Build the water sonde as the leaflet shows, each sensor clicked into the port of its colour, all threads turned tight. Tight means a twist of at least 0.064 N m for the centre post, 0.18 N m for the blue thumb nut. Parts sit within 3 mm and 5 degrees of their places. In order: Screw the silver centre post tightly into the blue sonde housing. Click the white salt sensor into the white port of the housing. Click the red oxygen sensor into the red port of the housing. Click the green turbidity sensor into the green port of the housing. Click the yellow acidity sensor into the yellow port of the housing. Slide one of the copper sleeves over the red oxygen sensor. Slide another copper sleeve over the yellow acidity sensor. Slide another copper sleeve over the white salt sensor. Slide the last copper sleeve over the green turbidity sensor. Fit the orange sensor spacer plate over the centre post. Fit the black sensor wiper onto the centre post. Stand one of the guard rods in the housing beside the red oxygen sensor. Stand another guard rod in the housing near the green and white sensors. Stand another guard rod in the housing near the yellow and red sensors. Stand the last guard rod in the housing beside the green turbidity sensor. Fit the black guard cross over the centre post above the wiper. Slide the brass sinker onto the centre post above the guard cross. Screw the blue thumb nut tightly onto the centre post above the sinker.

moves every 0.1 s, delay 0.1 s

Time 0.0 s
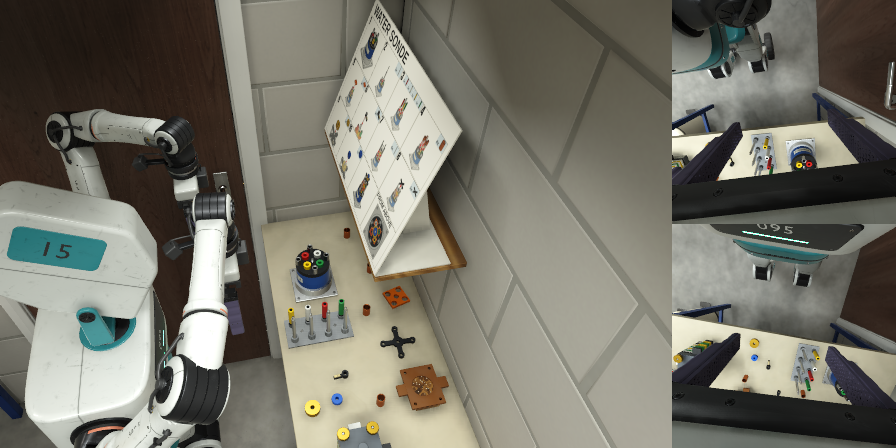C546 R450728410500600500476500597128e453676336 L422731466500600500476500597128e354681494

hold
B500500497
B500500488
B500500475
B500500462
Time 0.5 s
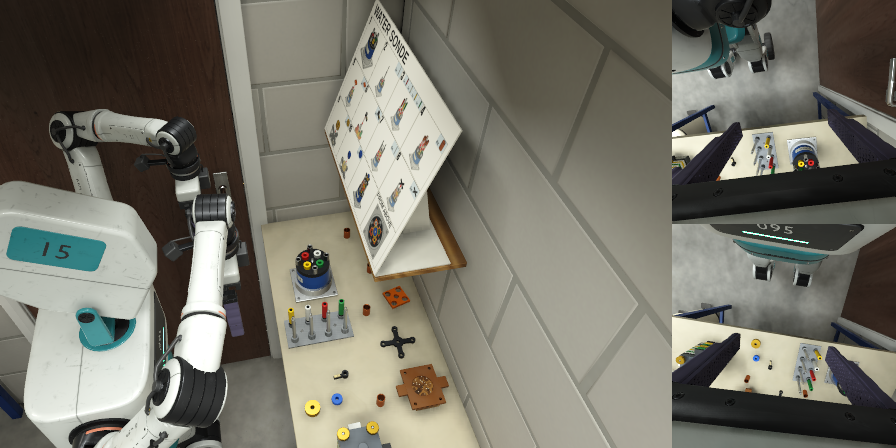C546 R451728407500600500479500598128e451676333 L425731464500600500479500598128e359681495

L501500499 B500500452
R500500499 B500500443
B500500436
B500500430
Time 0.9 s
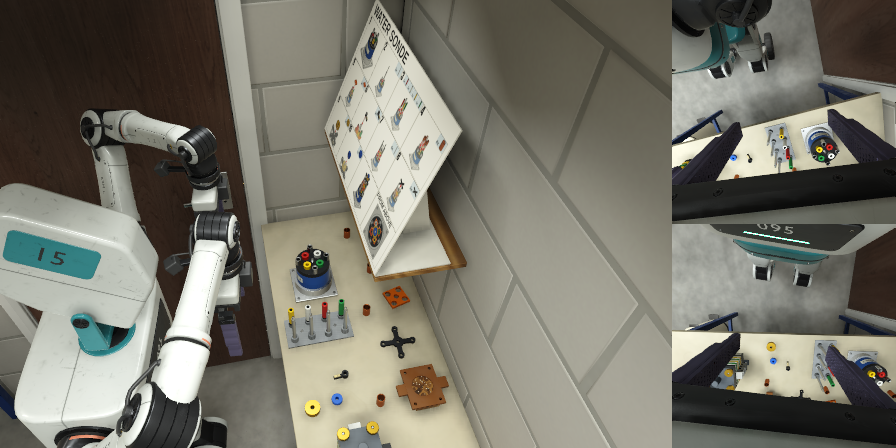C546 R454728394500600500496500600128e441676321 L438731455500600500496500600128e378681496

B500500426
B500500425
R500500499 B500500426
B500500428
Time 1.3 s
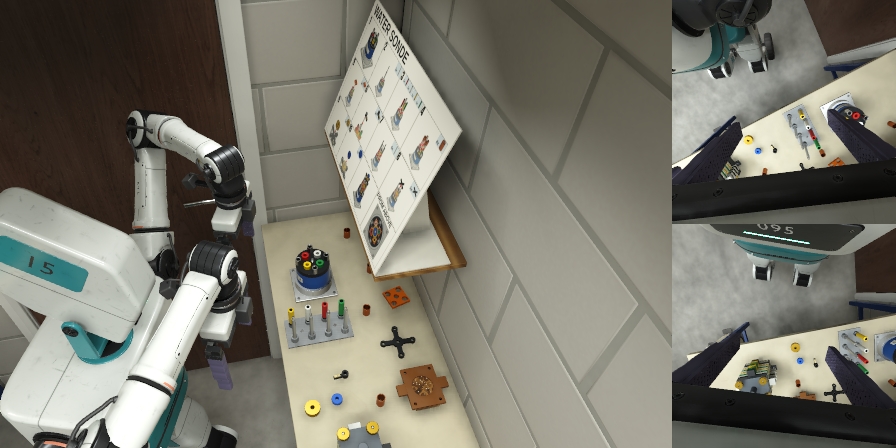C546 R455728376500600500519500598128e425676309 L453731439500600500519500598128e404681493

R500500500 B500500433
B500500440
B500500449
B500500458
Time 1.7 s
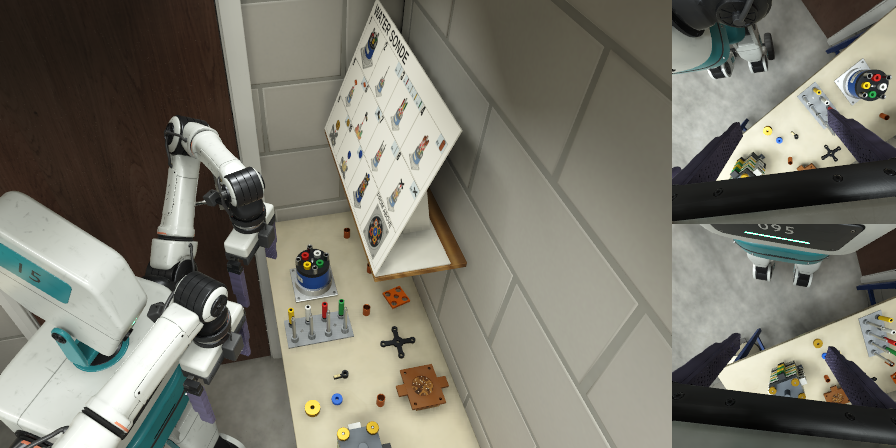C546 R452728362500600500537500593128e411676301 L463731424500600500537500593128e425681487

B500500469
R500500501 B500500481
L500500501
hold
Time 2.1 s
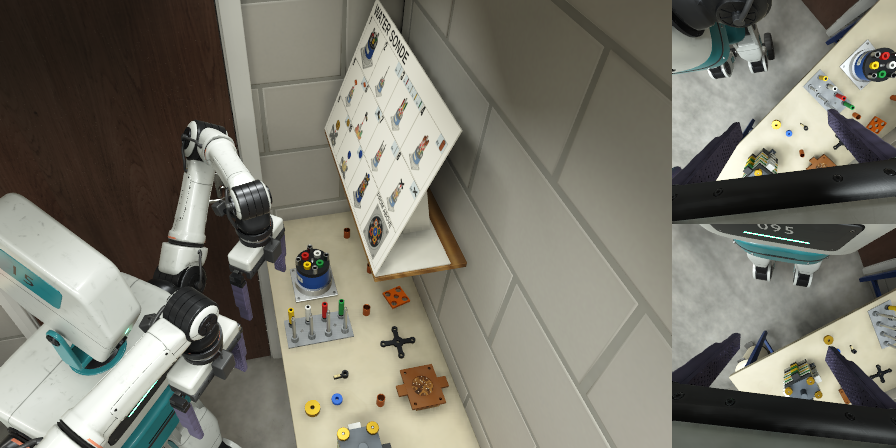C546 R451728358500600500543500590128e405676299 L465731418500600500543500590128e431681483

hold
hold
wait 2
L501500501
L502499502499499500500
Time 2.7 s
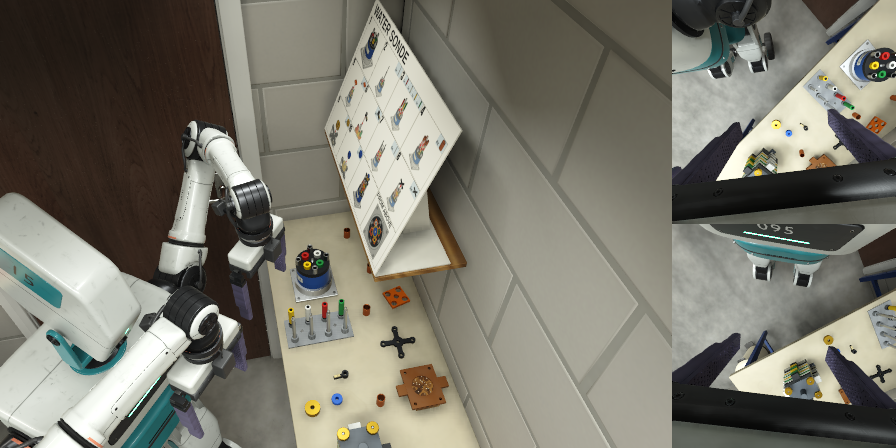C546 R451728358500600500543500590128e406676299 L465731419500600500543500590128e431681484

L503499504498497499500
L505498507496495499500
L506498509495495499500e494510511
L508498511495494499500e493511511
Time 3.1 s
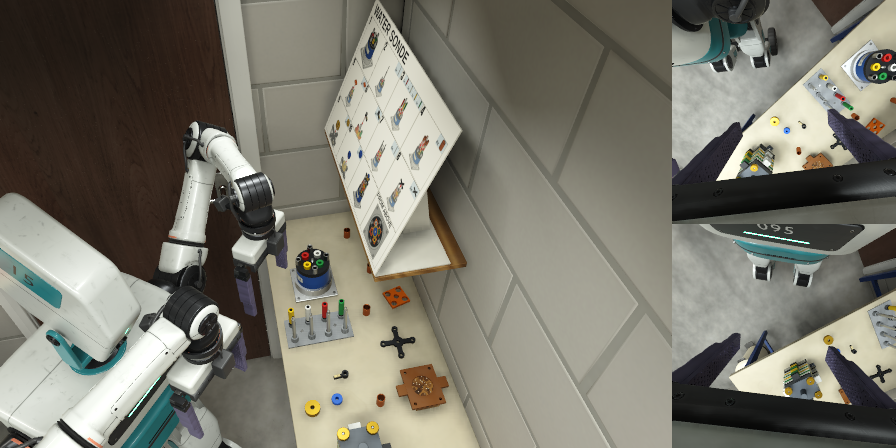C546 R451728358500600500543500590128e406676299 L467730422501600494537505593128e430685488

L509499512494493499500e494514514
L510499514493492499500e495518516
L511500515492491500500e496521517
L512502516491491500500e497524517
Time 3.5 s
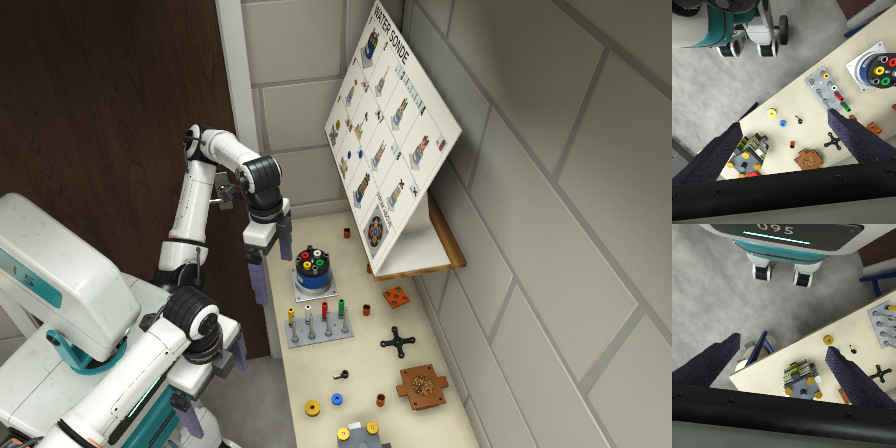C546 R451728358500600500543500590128e406676299 L472730428504599483526515595128e428693494

L512504515490491500500e498527517
L513506514490491501500e501529516
L514508513490492502500
L515510511490493502500
